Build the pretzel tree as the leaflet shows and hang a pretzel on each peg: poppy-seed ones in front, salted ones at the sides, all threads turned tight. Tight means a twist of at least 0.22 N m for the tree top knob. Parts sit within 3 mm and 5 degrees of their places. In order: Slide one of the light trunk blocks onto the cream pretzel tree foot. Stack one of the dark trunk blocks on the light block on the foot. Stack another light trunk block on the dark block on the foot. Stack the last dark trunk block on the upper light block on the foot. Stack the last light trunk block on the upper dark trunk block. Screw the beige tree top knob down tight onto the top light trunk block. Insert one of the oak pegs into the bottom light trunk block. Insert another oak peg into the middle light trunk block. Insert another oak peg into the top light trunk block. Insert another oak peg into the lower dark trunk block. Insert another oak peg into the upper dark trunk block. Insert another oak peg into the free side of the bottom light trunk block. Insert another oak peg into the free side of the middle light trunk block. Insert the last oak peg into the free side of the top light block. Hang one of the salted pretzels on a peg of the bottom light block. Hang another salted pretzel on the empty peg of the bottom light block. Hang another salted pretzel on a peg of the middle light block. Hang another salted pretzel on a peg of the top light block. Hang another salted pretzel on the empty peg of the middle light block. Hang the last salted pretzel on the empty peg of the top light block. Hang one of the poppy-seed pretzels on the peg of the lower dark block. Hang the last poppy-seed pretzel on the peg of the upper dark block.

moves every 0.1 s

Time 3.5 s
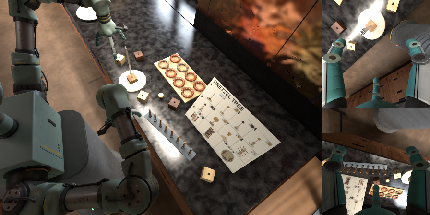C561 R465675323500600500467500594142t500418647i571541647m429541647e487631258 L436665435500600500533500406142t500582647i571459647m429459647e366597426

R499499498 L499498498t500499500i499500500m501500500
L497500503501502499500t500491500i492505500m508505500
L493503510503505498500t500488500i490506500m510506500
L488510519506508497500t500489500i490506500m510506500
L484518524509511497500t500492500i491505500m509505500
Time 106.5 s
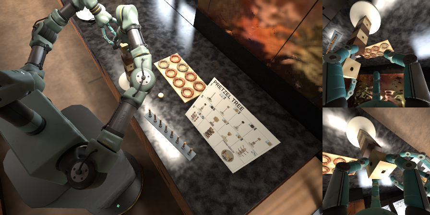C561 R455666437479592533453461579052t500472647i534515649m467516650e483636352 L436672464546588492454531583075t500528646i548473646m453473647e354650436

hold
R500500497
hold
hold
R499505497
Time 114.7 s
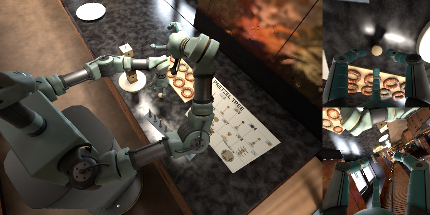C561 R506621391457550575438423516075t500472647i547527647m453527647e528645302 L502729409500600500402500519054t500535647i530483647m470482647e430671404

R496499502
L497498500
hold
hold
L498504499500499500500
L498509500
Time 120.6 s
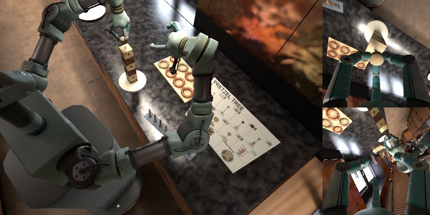C561 R506621392457550575438423516075t500472647i547527647m453527647e528645302 L452658441500600499400500498028t500523645i518489645m482489645e386622427

L499498498
hold
hold
L499499499
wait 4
L499499498
hold
hold
hold
L499499499
L499500499
L500502498
L500503498
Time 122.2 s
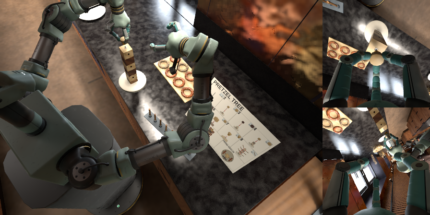C561 R505621392457550575438423516075t500472647i547527647m453527647e528645302 L452658441500600499400500498028t500523645i518489645m482489645e386622427

L500504498501500500500
L499504498
L499504498
L499504498
L499505499
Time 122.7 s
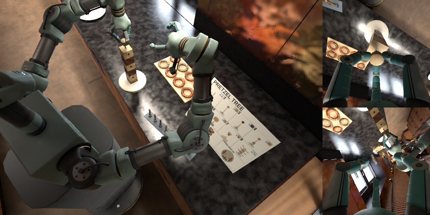C561 R505621392457550575438423516075t500472647i547527647m453527647e528645302 L452661440500600500400500498028t500523645i518489645m482489645e386624427

L499505499
L499505499
L499505498
L499504498
L499498499
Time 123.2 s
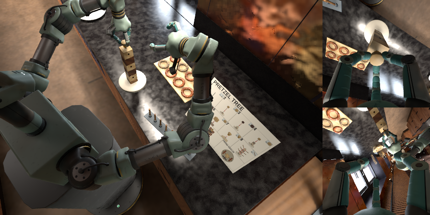C561 R505621392457550575438423516075t500472647i547527647m453527647e528645302 L452663440500600501400500498028t500523645i518489645m482489645e386626428

hold
hold
hold
hold
L498499498
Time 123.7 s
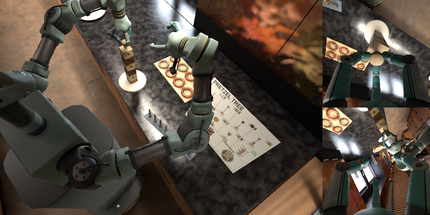C561 R506621392457550575438423516075t500472647i547527647m453527647e528645302 L453663440500600500400500498028t500523645i518489645m482489645e386625428

hold
L498498499
hold
L498498500501500500500
hold
L498501499
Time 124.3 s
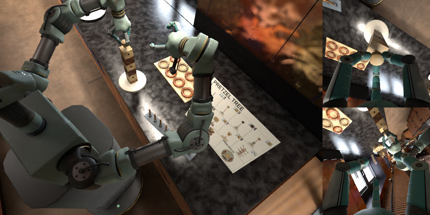C561 R506621392457550575438423516075t500472647i547527647m453527647e528645302 L452662441500600501400500498028t500523645i518489645m482489645e386625428

L499502499
L499504499
L499504499
L498504499
L498503499
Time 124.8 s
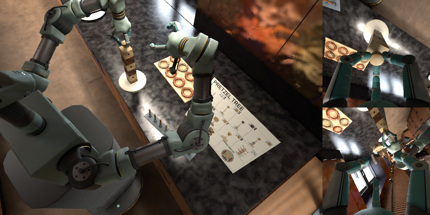C561 R506621392457550575438423516075t500472647i547527647m453527647e528645302 L452664441500600501400500498028t500523645i518489645m482489645e386627429

L499503499
L499503498
L498502498t500484493i479513487
L498499499
hold
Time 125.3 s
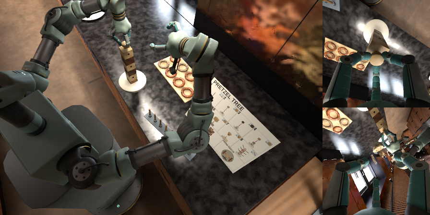C561 R506621392457550575438423516075t500472647i547527647m453527647e528645302 L452665441500600501400500498028t500523645i518489644m481489645e385627429

hold
hold
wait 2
L498499498500521499500t500481491i476515484m525515484
L498499498500543499500t500475487i470518478m530519478
L498499498500558500500i470519477m532519477
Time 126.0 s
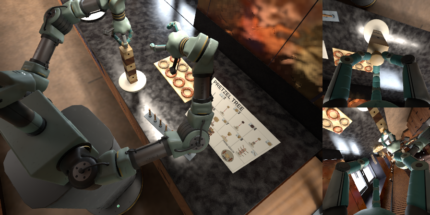C561 R506621392457550575438423516075t500472647i547527647m453527647e528645302 L452665441500600501405500530027t500523645i517489644m481490645e385626429

L498499499500561500500t500475486m532518476
L498499499500561500500
L498499499500561499500
L499499499500561500500
L499499499500561500500
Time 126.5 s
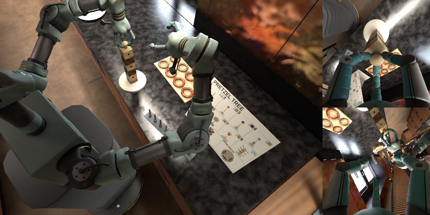C561 R505621392457550575438423516075t500472647i547527647m453527647e528645302 L452665441501600500471500596027t500523645i518489644m481490645e384623428

L499499499500561500500
L499499499500561500500
L499499499500561500500
L499499499500561500500
L500499499500561499500
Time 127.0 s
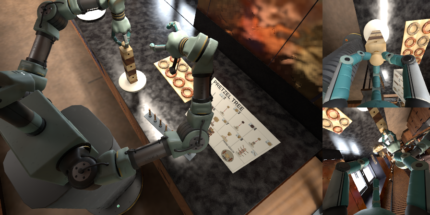C561 R505621392457550575438423516075t500472647i547527647m453527647e528645303 L452665441500600500562500578027t500523645i518489644m481489645e383619426

L500499499500561500500
L500499499500561500500
L500499498500561500500
L500499498500561500500
L500499498500561500500
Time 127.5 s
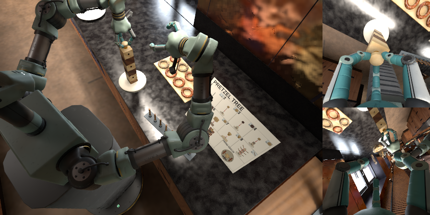C561 R505621392457550575438423516075t500472647i547527647m453527647e528645303 L452665441500600499600500493027t500522645i518489644m482489645e384616425

L500499498500561500500t500475487i470520476
L500499498500561500500
L500499498500561500500
L500499497500561500500
L500499497500561500500
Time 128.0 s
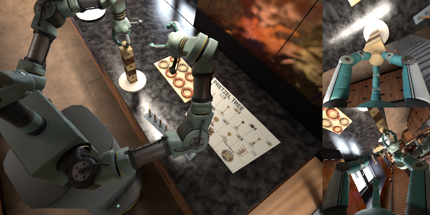C561 R505621392457550575438423516075t500472647i547527647m453527647e528645302 L452665441499600500552500414027t500522645i518489644m481489645e384614424

L499499497500561500500
L499499497500561500500
L499499497500558501500
L499499497500540501500
L499499497500519500500
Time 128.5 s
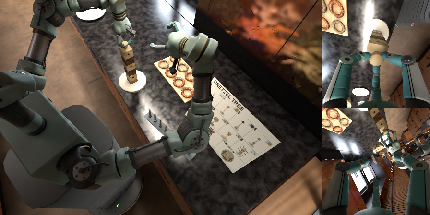C561 R506621392457550575438423516075t500472647i547527647m453527647e528645302 L452666441499600501472500404027t500522645i517489644m481489645e384613423

hold
hold
Lt500481491i477517484m526515483
L499499497500498500500t500493498i491506496m510506496
L499499497500494500500t500501500i501500500m499500500
L499499497500488500500t500502500i501499500m498499500
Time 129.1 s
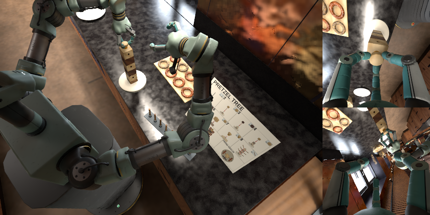C561 R505621392457550575438423516075t500472647i547527647m453527647e528645302 L452665441499600501475500403031t500524645i519488645m480488646e384613423

L499500498500470500500t500502500i501499500e506507502
L499500498500451500500
L498500499500439500500
L498499499500435500500m500501499
L498498499500435500500i500500499
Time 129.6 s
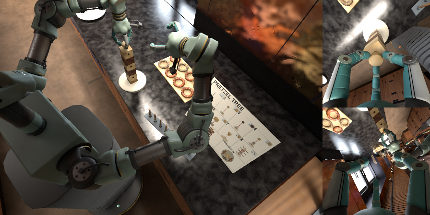C561 R506621392457550575438423516075t500472647i547527647m453527647e528645302 L452666441499600500552500415034t500525645i521487645m478487645e384615424

L499499499500435500500i499500499
L499499499500435500500
L499499499500435500500
L498498499500435500500
L498499498500435500500
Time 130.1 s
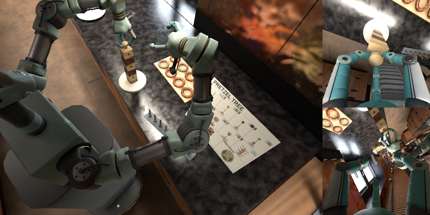C561 R505621392457550575438423516075t500472647i547527647m453527647e528645302 L452665441500600499600500501034t500525645i521487645m478488645e384616425

L498499498500435500500e503510504
L499499499500435500500i498501499
L499499499500435500500
L499499499500435500500
L499499498500435500500
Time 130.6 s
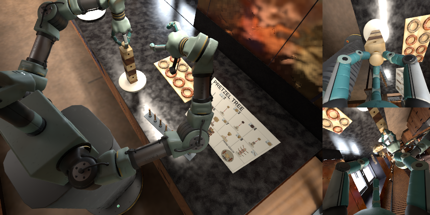C561 R505621392457550575438423516075t500472647i547527647m453527647e528645302 L452666441501600499551501586034t500526645i520487644m478488645e383620426

L499499498500435500500i498500500
L499499498500435500500
L499499499500435500500
L499499499500435500500
L499499499500435501500t500499499
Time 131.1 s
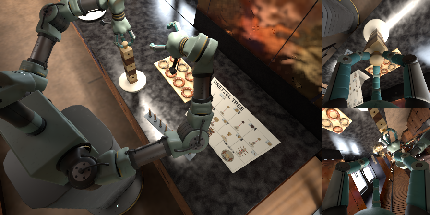C561 R505621392457550575438423516075t500472647i547527647m453527647e528645302 L452666441501600500452500588034t500526645i520487644m478488645e383622428

L499499499500435501500e508511502
L500499499500435500500i499501500
L499499499500435500500
L499499499500435500500
L499499499500435500500i499500500
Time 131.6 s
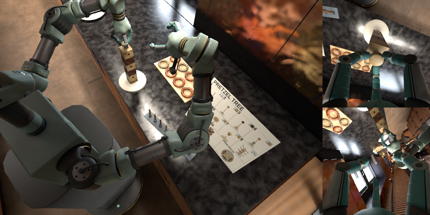C561 R505621392457550575438423516075t500472647i547527647m453527647e528645302 L452665441500600501400500504033t500525645i520487645m478488645e385627429

L499499498500439500500
L499499498500458500500
L499499499500480500500
Li501500500
Li501500500
hold
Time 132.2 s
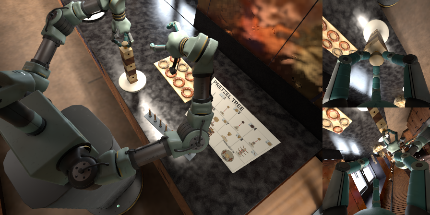C561 R505621392457550575438423516075t500472647i547527647m453527647e528645302 L452666441500600501409500458034t500525645i520487645m478487645e386629429

Lt500500502i500501502m500500502
Lm501500502
L499499498500501500500t500499501i499502501m502501501
L498499498500502500500t500496500i498502500m504502500
Lt500490496i487508494m513508494
L498499499500503500500t500481491i476514486m524514486
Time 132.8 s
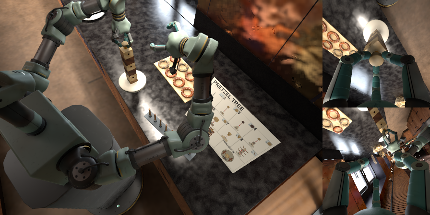C561 R506621392457550575438423516075t500472647i547527647m453527647e528645302 L452666441500600501409500459030t500523646i519489646m480488646e386629429

L499499499500508500500t500481490i474515483m526515483
L499498499500526500500t500486494i481512489m520512489
L499498499500547500500t500487494i482511490m519511490
L499498499500561499500
L499498499500565499500i483511490m519510490
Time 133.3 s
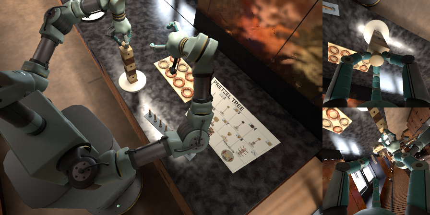C561 R505621392457550575438423516075t500472647i547527647m453527647e528645302 L452666441500600500402500518029t500523646i518489646m480489646e385626429

L499498499500565499500t500484493i480512488m522511488
L499498499501565500500t500482491i477514486m525513486
L499498499500565500500t500479490i474515483m527515483
L499498499500565500500
L499498499500566500500t500480490
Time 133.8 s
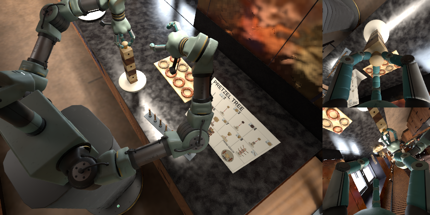C561 R505621392457550575438423516075t500472647i547527647m453527647e528645302 L452666441501600500464500593028t500522645i518489646m480489646e384622428

L500498499500566499500i475515484m526514484
L500498499500566499500
L500498498500565500500
L500498498500565500500
L500498498500565500500
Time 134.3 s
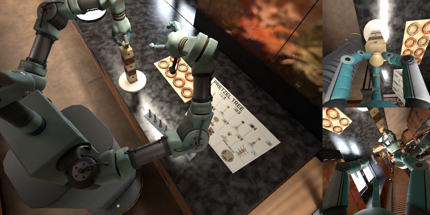C561 R505621392457550575438423516075t500472647i547527647m453527647e528645302 L452666441500600499562501578028t500522645i518489646m481488646e383619426

L500498498500566500500e505500498
L500498497500566500500
L500498497500566500500i474516483m526515483
L499498497500566500500
L499498497500565500500
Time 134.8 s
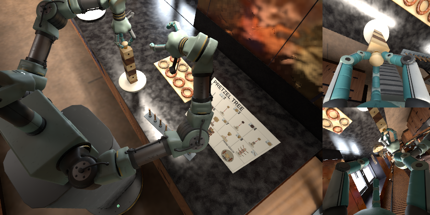C561 R505621392457550575438423516075t500472647i547527647m453527647e528645302 L452666441499600500599501485028t500522645i518489646m480488646e384617425

L499498497499565500500
L499498497499565500500
L499498497499566500500
L499498497500566500500
L499498497500566500500
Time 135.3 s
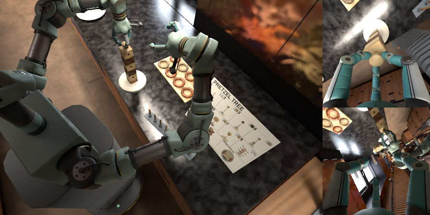C561 R505621392457550575438423516075t500472647i547527647m453527647e528645302 L452666441499600500538500407028t500522645i518489646m480488646e384615424

L499498497500565500500
L498498498500561500500
L498498498500542500500
L498498498500521500500
hold
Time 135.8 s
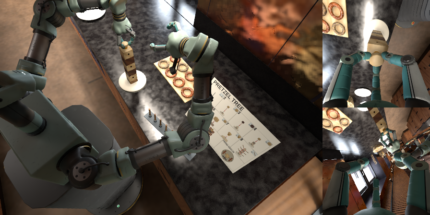C561 R506621392457550575438423516075t500472647i547527647m453527647e528645302 L452666441499600501470500404028t500522645i518489646m480488646e384613423

hold
hold
L498498498500498500500t500490496i486509493m515508493
L498498498500497500500t500499500i499500500m501500500
L498498498500494500500t500501500i501499500m499499500
L499499499500488500500t500503500i502499500m498499500
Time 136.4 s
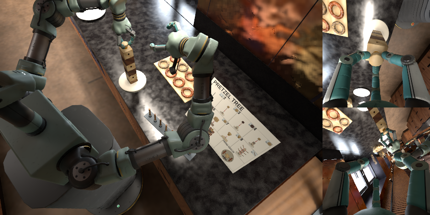C561 R505621392457550575438423516075t500472647i547527647m453527647e528645302 L452666440499600500475500403033t500524646i521487646m479486646e384613423

L499499499500470500500t500504499i502499499m497500499
L499500499500452500500t500503500
L499499499500439500500t500501500
L498499500500436500500i502499500
L498499499500435500500t500501501i503499501m499499501
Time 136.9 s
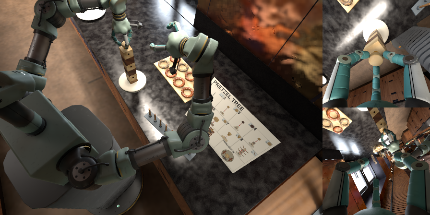C561 R506621392457550575438423516075t500472647i547527647m453527647e528645302 L452666441499600500552500415038t500527645i523486646m476486646e384614424

L498499499500435500500t500502501m499499501
L499499499500435500500m499499501
L499499499500435500500
L499499499500435500500t500501500m499500500e504510504
L498499499500435500500i501500500
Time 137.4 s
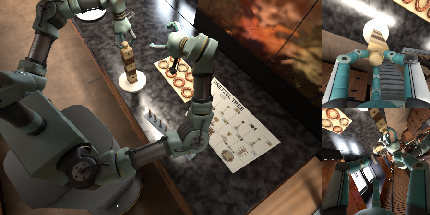C561 R505621392457550575438423516075t500472647i547527647m453527647e528645302 L452666441500600499600500501042t500529646i525486646m475485647e384616425

L498499499500435500500
L499499499500435500500
L499499499500435500500
L499499498500435500500
L499499498500435500500
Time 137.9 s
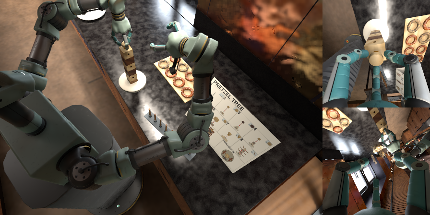C561 R505621392457550575438423516075t500472647i547527647m453527647e528645302 L452666441501600499551500586042t500529646i525486646m474485646e383620427

L499499498500435500500
L498499499500435501500
L498499499500435501500
L499499499500435500500
L499499499500435500500
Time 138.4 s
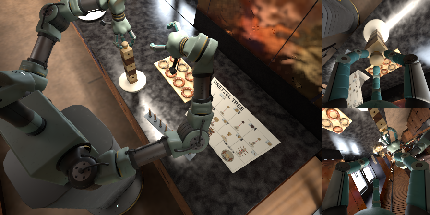C561 R505621392457550575438423516075t500472647i547527647m453527647e528645302 L452666441501600500452500588042t500529646i525486646m474485646e383622428

L499499499500435500500e507512502
L499499499500435500500
L499499498500435500500
L499498499500435500500
L499499499500435500500
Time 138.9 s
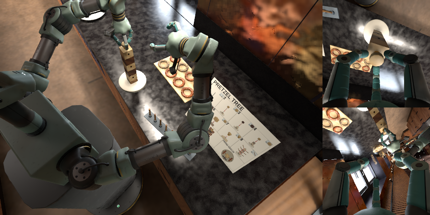C561 R505621392457550575438423516075t500472647i547527647m453527647e528645303 L452666441500600501400500504042t500529646i525486646m474485646e385626429

L499499499500439500500
L499499499500458500500
hold
hold
hold
Lt500497500i497502500m503502500
